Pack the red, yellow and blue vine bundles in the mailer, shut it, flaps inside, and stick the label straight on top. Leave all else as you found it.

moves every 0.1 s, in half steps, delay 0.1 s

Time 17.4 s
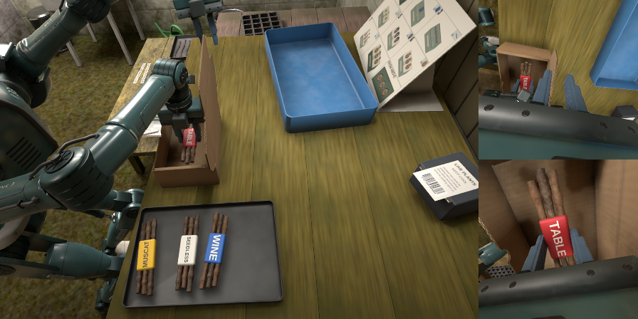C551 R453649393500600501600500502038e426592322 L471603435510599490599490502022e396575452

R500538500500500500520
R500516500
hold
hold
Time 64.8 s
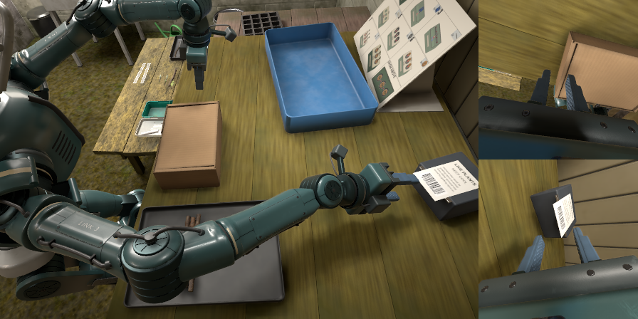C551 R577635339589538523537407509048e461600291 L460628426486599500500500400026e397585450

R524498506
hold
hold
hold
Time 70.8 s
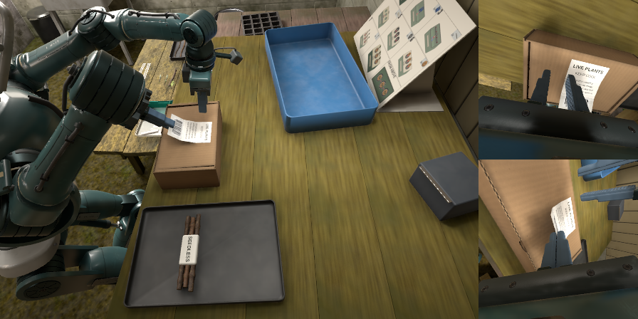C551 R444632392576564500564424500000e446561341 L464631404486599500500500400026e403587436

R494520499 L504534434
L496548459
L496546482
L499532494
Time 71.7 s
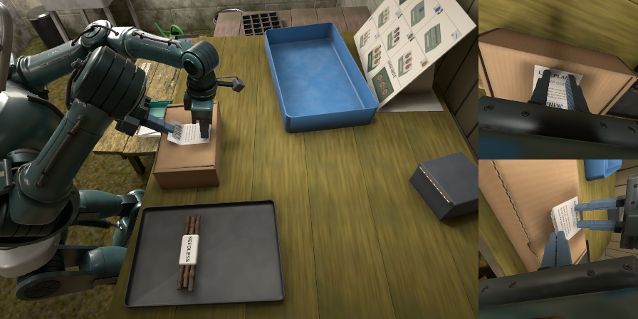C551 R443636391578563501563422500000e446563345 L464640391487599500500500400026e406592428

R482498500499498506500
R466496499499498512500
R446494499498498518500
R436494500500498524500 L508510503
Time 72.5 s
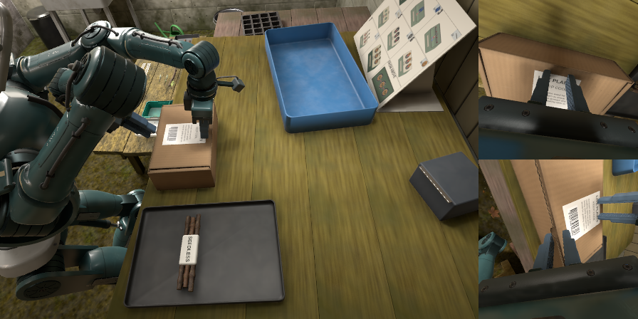C551 R428637391561579502579438502016e446563345 L464640391486599500502500400026e406592428

R508550501500500524500 L486508501
R514536501 L466508501
R514532499 L442510501e482482559
R514530499498500504500 L430512499
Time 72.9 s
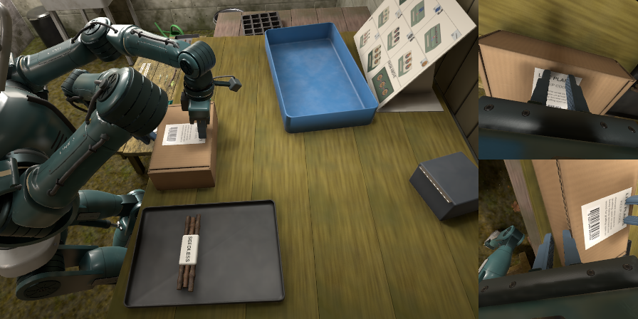C551 R427643391548588502588452501016e452570342 L461640391488599500502500400026e405591432

L424512499
L424512499
L432514500
L444514499
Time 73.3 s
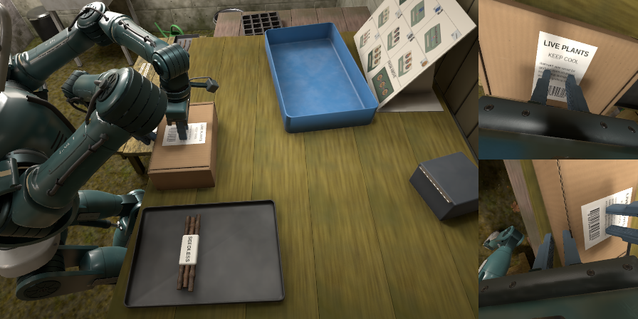C551 R427644391549587502587451501016e452570342 L448640391489599499503500400026e401587444

L464514499
L480512500
R514526499
hold
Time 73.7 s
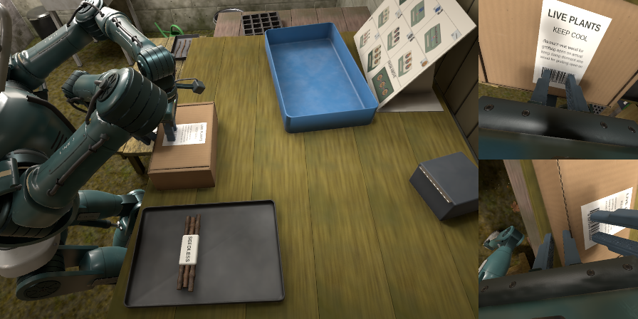C551 R427644391549587502587451501016e452570342 L441640391489599499503500400026e399586448

hold
R508516497 L496502502
R502500496497500506540 L502486504499502506540e499488492
R494474481497500506540 L513460515500500504540
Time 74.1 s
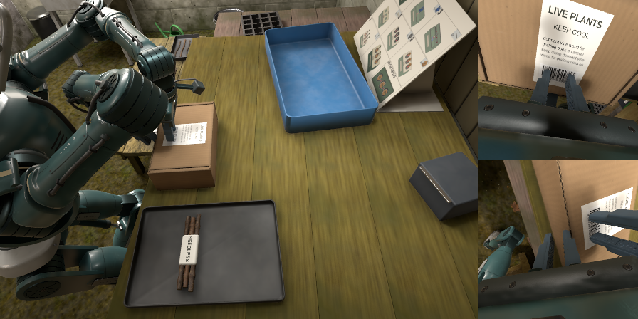C551 R427644391548588502588452502016e452570342 L440640391487599500502500400027e399586448

R484444460500500504540 L523432532500500502540
R478428440500500500540 L525426557500500500540
R481428426500500500540 L523436578500500500540
R484434418500500500540e488468411 L522444590500500500540e477480526
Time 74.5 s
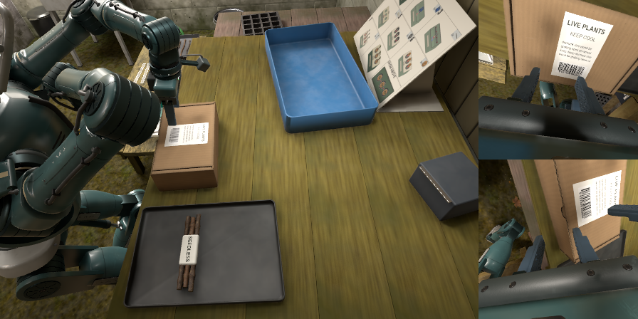C551 R424633382547589502588453502051e451566333 L445627400486599499502499400063e397582448

R486436416500502500540 L519448592502500500540e480480522
R487446428498502500540 L517456578502500500534e485486515
R491460449498500500536 L513468557e491492507
R497478470 L507484533
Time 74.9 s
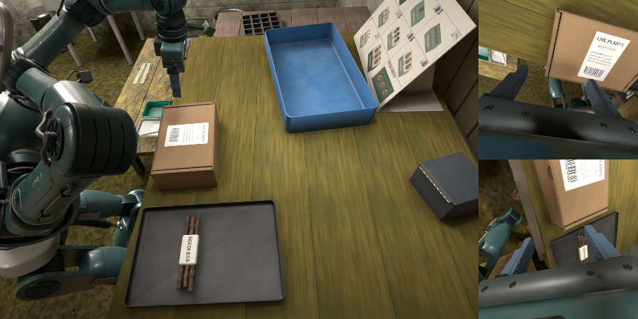C551 R421620366546589502589454501087e449561315 L449617417486599499502500400099e393578453

hold
hold
hold
hold
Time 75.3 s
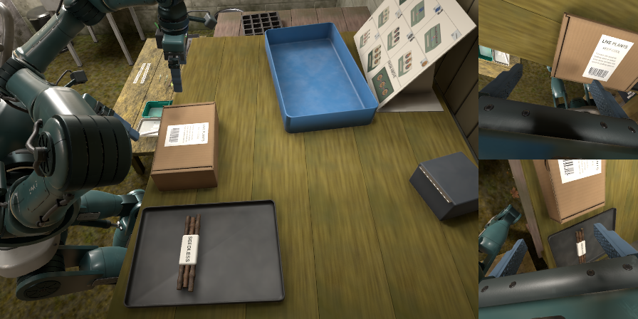C551 R421618364546589502589454502109e448561310 L450615420486599500502500400110e392578454

hold
hold
L500500498
hold
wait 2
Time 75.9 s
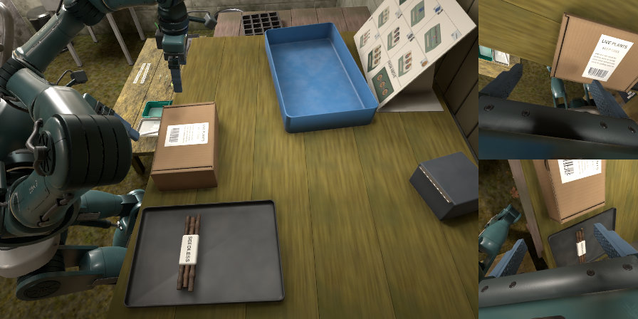C551 R421619364546589501589454502109e448561311 L450615420486599500502500400110e392578453

hold
hold
hold
hold
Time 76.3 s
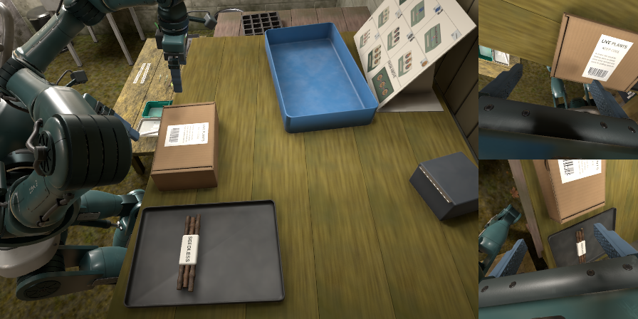C551 R421619364546589501589454502109e448561311 L450615420486599500502500400110e392578453

hold
hold
hold
hold
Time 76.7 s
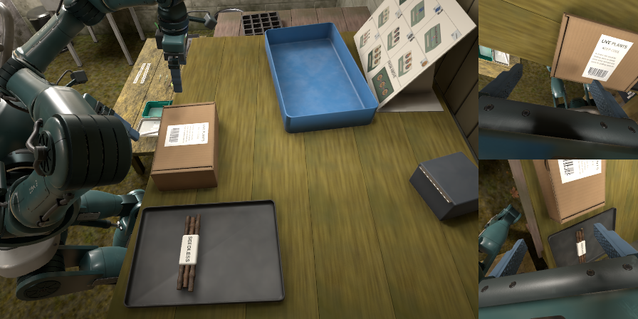C551 R421619364546589501589454502109e448561311 L450615420486599500502500400110e392578453

done
